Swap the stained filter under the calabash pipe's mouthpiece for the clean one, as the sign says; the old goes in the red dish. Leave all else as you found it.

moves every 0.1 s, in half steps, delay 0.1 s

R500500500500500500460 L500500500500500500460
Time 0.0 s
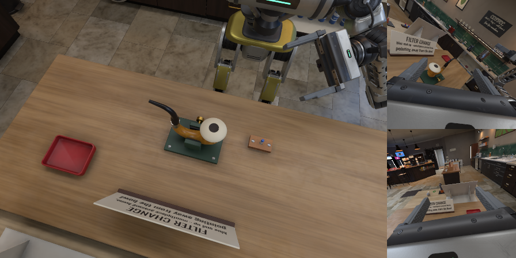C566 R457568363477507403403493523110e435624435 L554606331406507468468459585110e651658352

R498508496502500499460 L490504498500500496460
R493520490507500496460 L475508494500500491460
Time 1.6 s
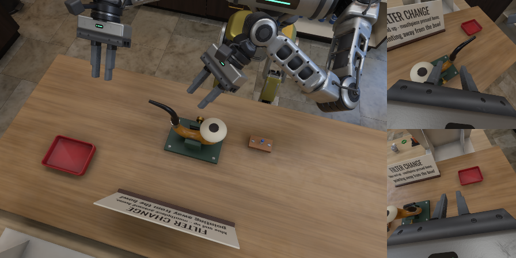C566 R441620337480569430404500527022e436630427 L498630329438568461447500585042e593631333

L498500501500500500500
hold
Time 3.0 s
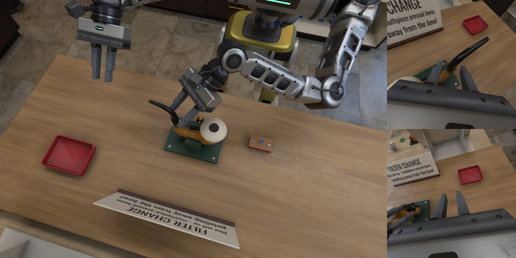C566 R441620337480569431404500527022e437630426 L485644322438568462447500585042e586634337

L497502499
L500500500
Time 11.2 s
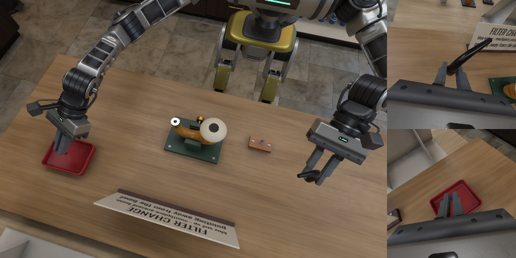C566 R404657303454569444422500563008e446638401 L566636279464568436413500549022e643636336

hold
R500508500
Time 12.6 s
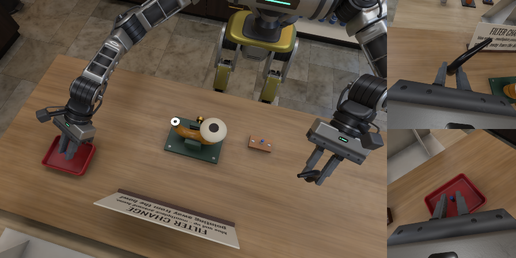C566 R404665303454569444423500563022e446641402 L566636279464568436413500549022e643636336

R502484504
R512466510500498500500
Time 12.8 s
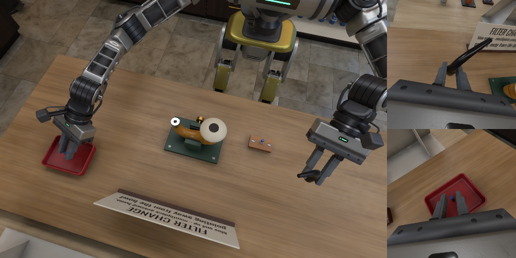C566 R404665303454569444423500563022e446641402 L566636279464568436413500549022e643636336

R536452518500494500500
R563448525500490500500
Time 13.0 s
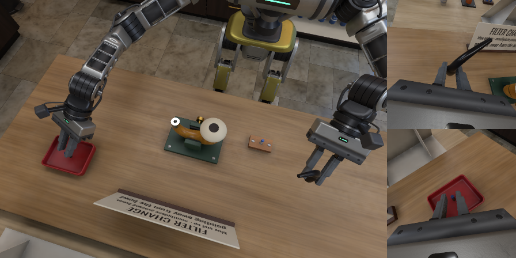C566 R406660304455569443422500562022e445640403 L566636279464568436413500549022e643636336

R587454526502484499500
R601466524502480499500
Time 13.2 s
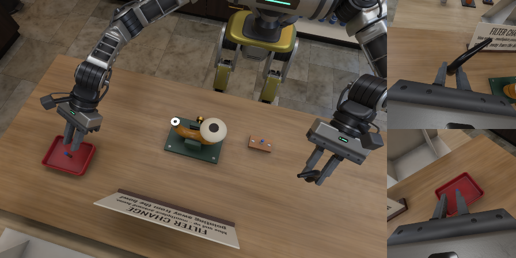C566 R414655307457569441419500559022e444639407 L566636279464568436413500549022e643636336

R607472523502480499500
R608472525502480499500
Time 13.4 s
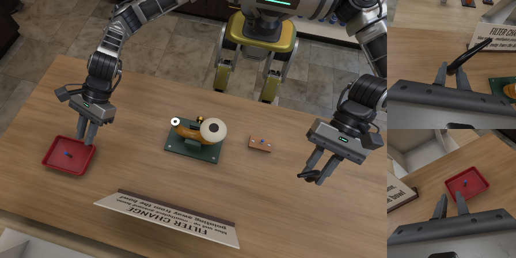C566 R425651309462569439415500552022e442639410 L566636279464568436413500549022e643636336

R608472525502478499500
R608472525502478499500
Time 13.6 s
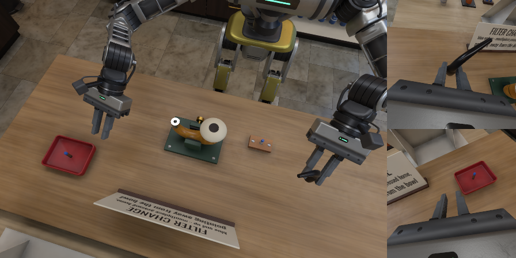C566 R437648312466569436411499546022e442639412 L566636279464568436413500549022e643636336

R610474524502478499500
R610474524502478499500
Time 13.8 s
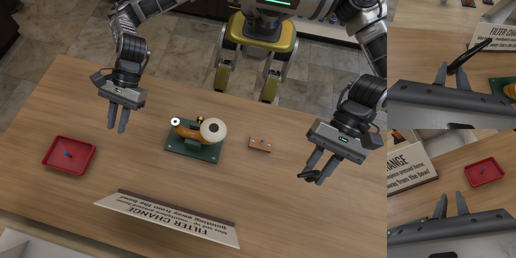C566 R448645315472570434408499539022e441638412 L566636279464568436413500549022e643636336

R611476521504478498500
R612480519504480498500
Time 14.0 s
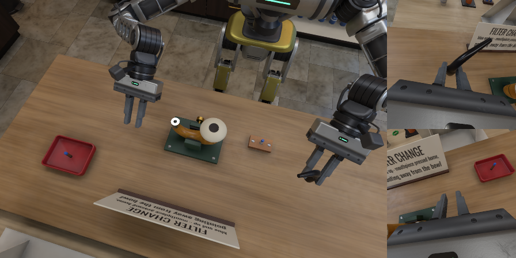C566 R460642318477570433405499531022e442638411 L566636279464568436413500549022e643636336

R613484518502478499500
R613486516502476499500
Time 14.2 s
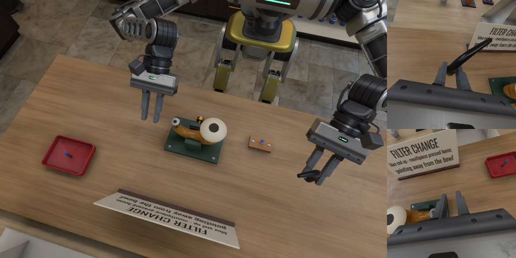C566 R472640320483571432403499524022e443639407 L566636279464568436413500549022e643636336

R612490514502476499500
R614494513502476499500
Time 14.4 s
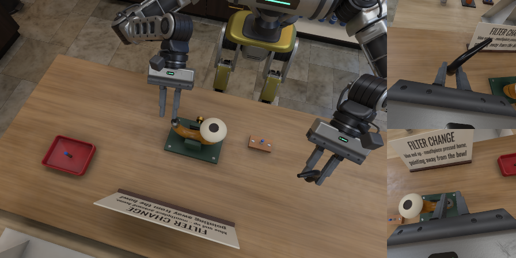C566 R484639321489571431401499515022e446639402 L566636279464568436413500549022e643636336

R614496510502478499500
R614498510502478499500e540494440
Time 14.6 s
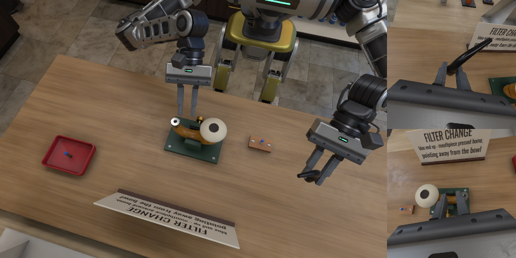C566 R497638323495572430400499506022e449640396 L566636279464568436413500549022e643636336

R614500509502476499500e539482443
R615502508502476499500e545488442
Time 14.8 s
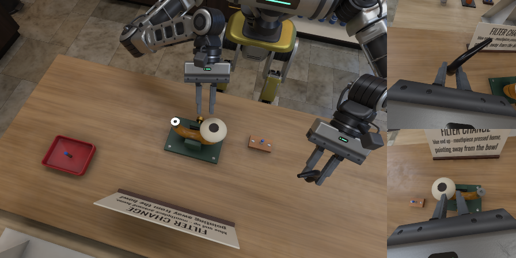C566 R509638324501572431400499498022e454639389 L566636279464568436413500549022e643636336

R612514501502476499500
R608528493502476499500
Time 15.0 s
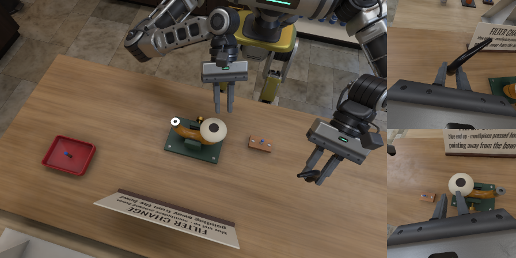C566 R522639324507573431401499489022e459638383 L566636279464568436413500549022e643636336

R598544483502478499500
R589558472502480499500
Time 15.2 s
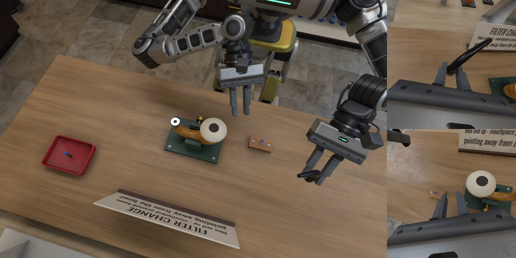C566 R533642323513573433402499480022e465639378 L566636279464568436413500549022e643636336

R577568466502482499500
R563572465502484499500
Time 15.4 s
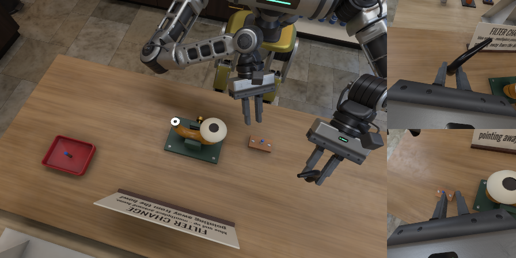C566 R542649320518574435404499473022e470641375 L566636279464568436413500549022e643636336

R545564469499488498500
R528552475499494498500
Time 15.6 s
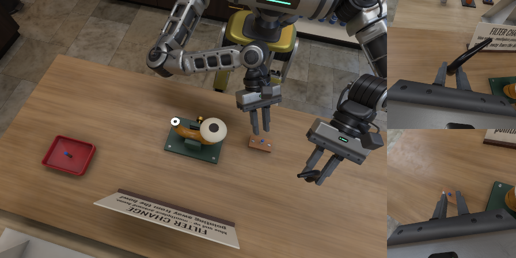C566 R549657316521574436405500468022e475645374 L566636279464568436413500549022e643636336

R513542480
R505534484
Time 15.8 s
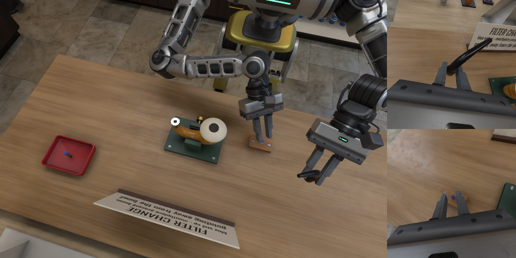C566 R551662314522574436406500467022e477647374 L566636279464568436413500549022e643636336

R503520492
R501506497
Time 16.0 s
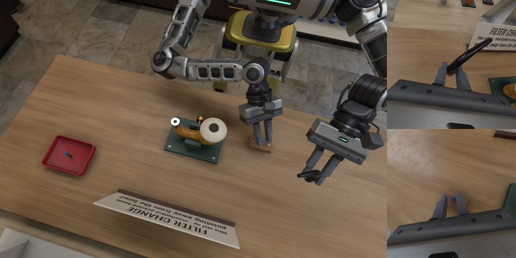C566 R552665312523574437406500467022e477649374 L566636279464568436413500549022e643636336

hold
hold
R495500498
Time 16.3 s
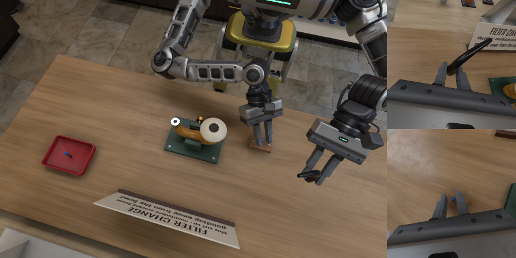C566 R552665312523574436406500467022e477649375 L566636279464568436413500549022e643636336

R495498498500500500497
hold
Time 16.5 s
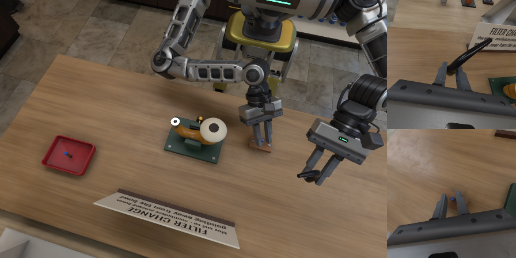C566 R552665312523574436406500467022e477649375 L566636279464568436413500549022e643636336

R497500499500500500497
hold
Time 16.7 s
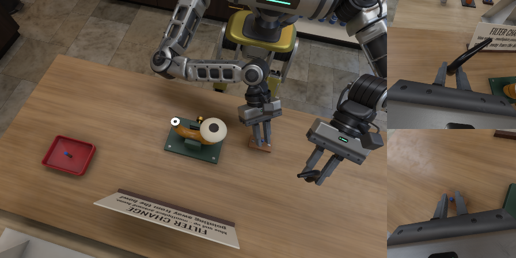C566 R551665312523574436406500467019e477649375 L566636279464568436413500549022e643636336

R500500500500500500497
hold
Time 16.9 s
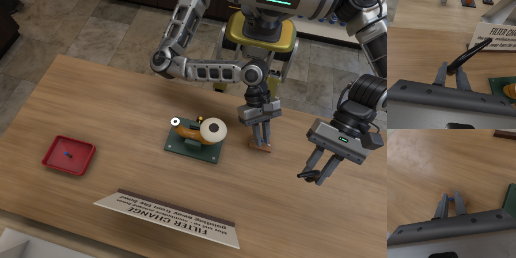C566 R551665312523574436406500467016e477649375 L566636279464568436413500549022e643636336

R500500500500500500497
R500500500
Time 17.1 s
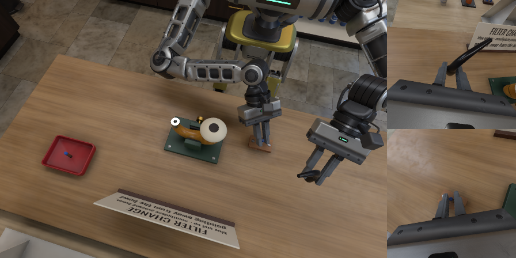C566 R551665312523574436406500467013e477649375 L566636279464568436413500549022e643636336

R500500500500500500497
hold
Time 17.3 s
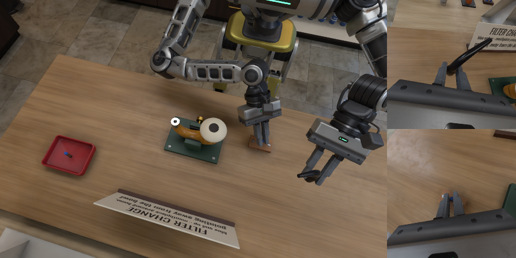C566 R551665312523574436406500467010e477649375 L566636279464568436413500549022e643636336

hold
R500494500
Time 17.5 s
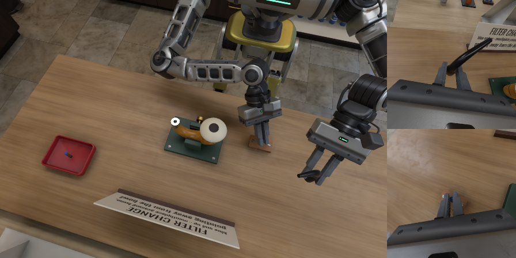C566 R551665312523574436406500467008e477649375 L566636279464568436413500549022e643636336

R500484500
R500474500
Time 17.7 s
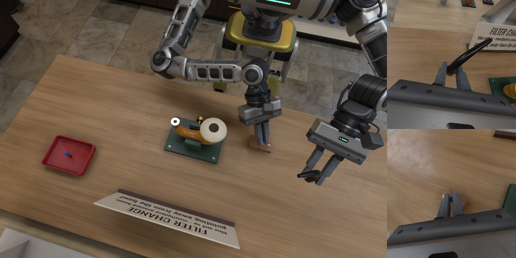C566 R551665312523574436406500467008e477649375 L566636279464568436413500549022e643636336

R498466501
R489450501500502500500
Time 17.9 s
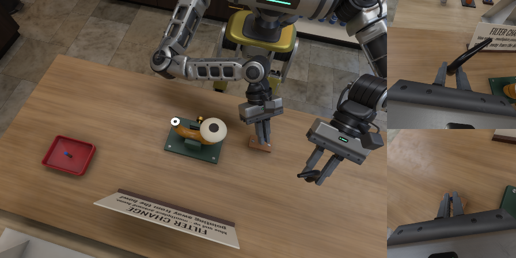C566 R551661312523574436406500467008e477648374 L566636279464568436413500549022e643636336

R475434503500506500500
R452430506500512500500
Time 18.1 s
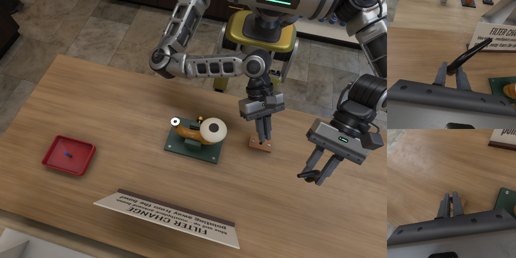C566 R550655312522574436405500468008e477645373 L566636279464568436413500549022e643636336

R432434507500516500500
R421436508500518500500
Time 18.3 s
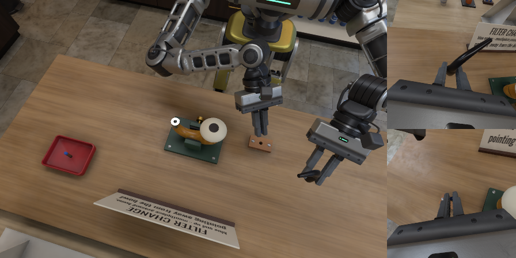C566 R543648313519574435404500473008e475642372 L566636279464568436413500549022e643636336

R419438508501520502500
R418444509501520502500
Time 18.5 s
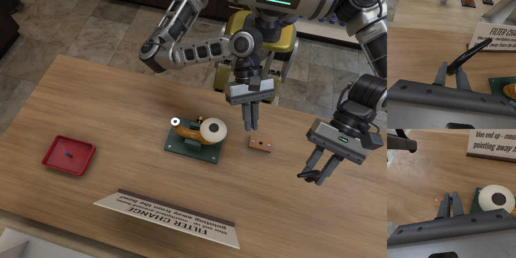C566 R535641314514574434402500479008e471638373 L566636279464568436413500549022e643636336

R413450509500520500500
R405464511500522500500e448472535
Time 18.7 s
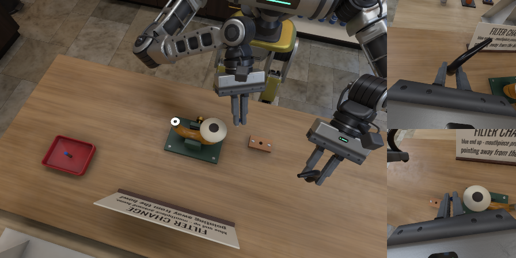C566 R526635315509574433401500487008e467635375 L566636279464568436413500549022e643636336

R401476511500524500500e440466545
R399488512500526500500
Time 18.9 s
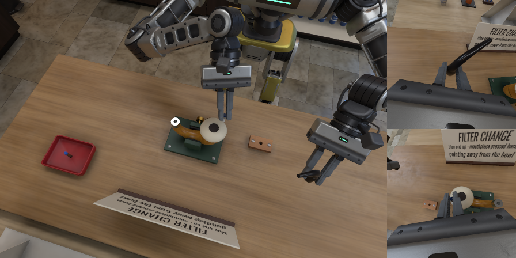C566 R515631316503574432400500495008e461632378 L566636279464568436413500549022e643636336

R397496513500526500500
R397508513501524502500
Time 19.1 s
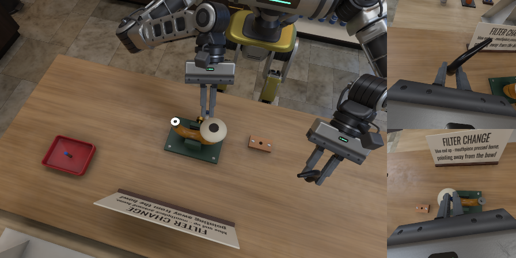C566 R504630317497574432400500505008e455629384 L566636279464568436413500549022e643636336

R403518512501524502500
R430534508500518500500
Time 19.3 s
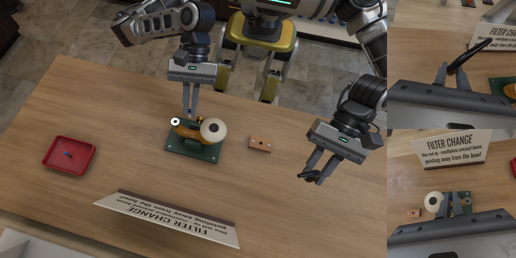C566 R493631319490574433401500514008e450629390 L566636279464568436413500549022e643636336

R458544505500510500500
R481540503
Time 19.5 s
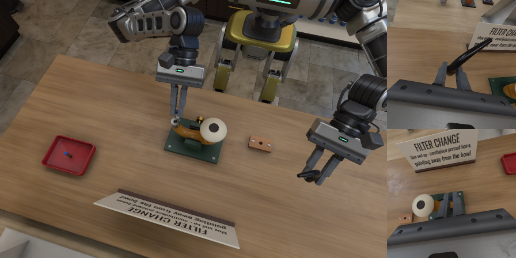C566 R486635320487574434402500520008e447631395 L566636279464568436413500549022e643636336

R496526500
R500512500
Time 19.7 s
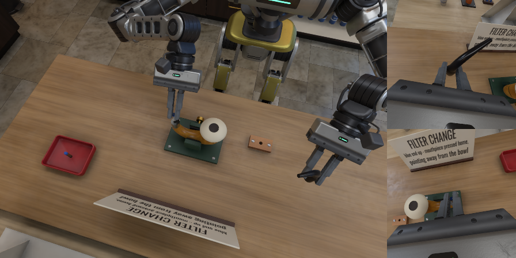C566 R485639320486574434402500521008e445633398 L566636279464568436413500549022e643636336

hold
hold
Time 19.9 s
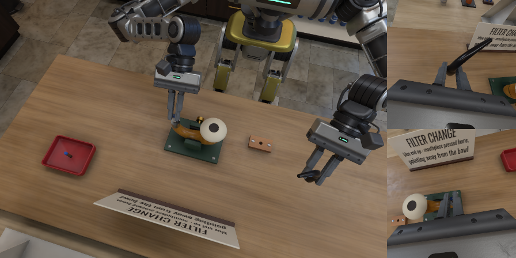C566 R485640320486574434402500521008e445633399 L566636279464568436413500549022e643636336

hold
R502502499
R502506499
R500514500
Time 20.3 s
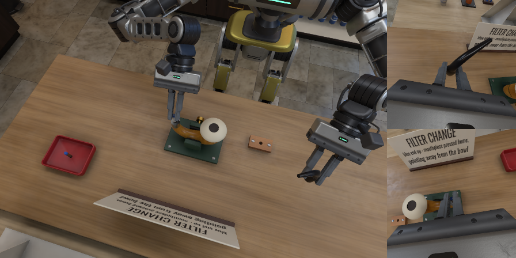C566 R485640320486574434402500521008e445633399 L566636279464568436413500549022e643636336

R500516500
R500512500
